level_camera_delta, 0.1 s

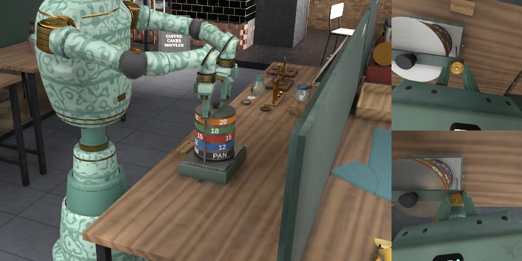R 50 617 1606, 1 100 1, -17 1 -99, 29. L 133 613 1798, 0 100 1, 45 -1 89, 28. Base. Camera 888, 1 39 92, 100 -2 0

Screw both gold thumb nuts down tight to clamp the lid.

R499499500501558500471 L500501500500558500472 B500500500
